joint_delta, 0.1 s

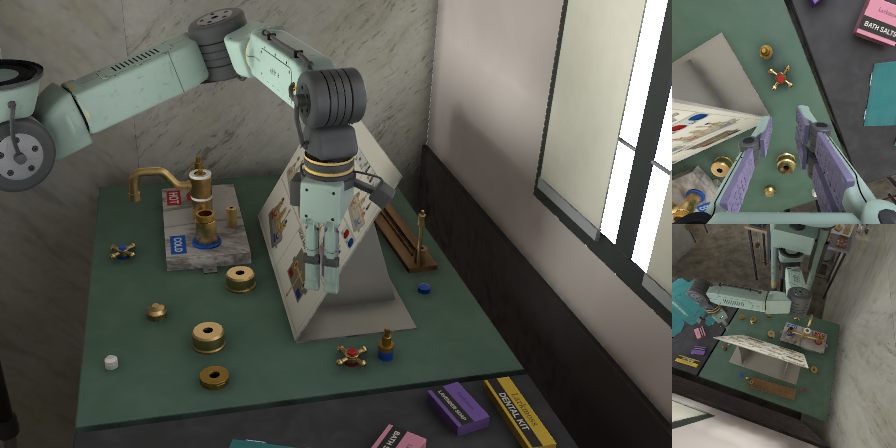R joints -25 106 84 105 -107 -92 126, 641 -237 911, -1 1 -100, -46 -89 0, 27. Torso joints 613. Base. Camera 427 -1116 1456, 22 86 -46, 97 -24 2

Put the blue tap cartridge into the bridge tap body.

R561471526404540500669500 B500500500
